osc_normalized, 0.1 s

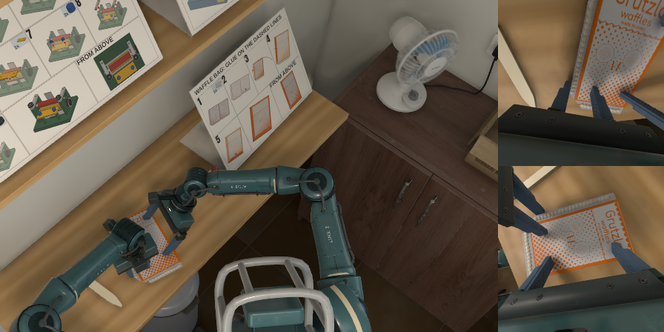R 499 40 16, -1 55 -83, 100 2 0, 109. L 430 125 17, 2 -5 -100, 6 -100 5, 37. Base. Camera -243 295 1551, 45 -32 -84, -48 -87 7

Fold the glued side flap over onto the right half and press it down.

[0.000, 0.000, 0.000, 0.000, 0.000, 0.000, -1.00, 0.002, -0.007, 0.012, -0.077, -0.003, 0.001, 0.35, 0.000, 0.000, 0.000]
